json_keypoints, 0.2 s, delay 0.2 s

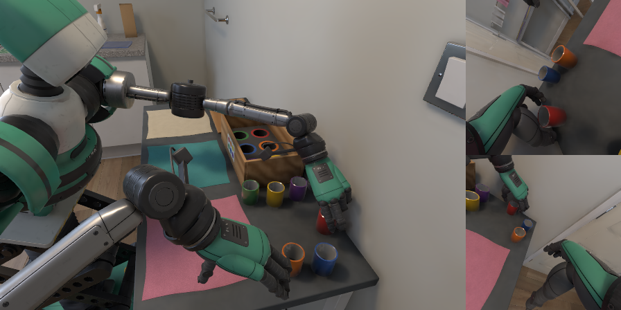R 493 -311 917, 0 0 -100, 100 0 0, 96, tips 15 -12 123, 21 106 124, 4 106 125, -13 107 122, -28 104 102. L 717 -111 835, 36 3 -93, -10 100 0, 64, tips 15 -7 124, 24 -86 125, 6 -86 125, -10 -40 66, -21 -39 60. Base. Camera 461 -553 1312, 5 82 -56, 100 -5 2
{"right": {"points": [492.6, -310.7, 1037.3, 434.6, -310.8, 917.4, 550.6, -310.8, 917.3], "thumb": [14.9, -12.0, 123.1], "index": [21.1, 105.6, 124.2], "middle": [3.9, 106.3, 125.3], "ring": [-12.6, 106.7, 121.6], "little": [-28.2, 104.3, 102.2]}, "left": {"points": [674.1, -114.9, 946.5, 713.4, -69.1, 834.6, 721.4, -152.5, 834.7], "thumb": [15.1, -7.5, 124.3], "index": [23.6, -86.0, 125.2], "middle": [6.0, -86.4, 125.3], "ring": [-10.0, -40.3, 66.1], "little": [-20.7, -39.0, 59.6]}, "base": [0.0, 0.0, 0.000]}

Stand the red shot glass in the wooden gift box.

{"right": {"points": [492.6, -310.7, 1037.2, 434.6, -310.7, 917.2, 550.6, -310.7, 917.2]}, "left": {"points": [674.2, -115.0, 946.4, 714.1, -76.9, 834.5, 720.7, -145.0, 834.6], "thumb": [15.2, -14.3, 124.3], "index": [23.6, -77.2, 125.2], "middle": [6.6, -77.7, 125.4], "ring": [-10.2, -39.8, 65.8], "little": [-21.1, -39.0, 59.4]}}
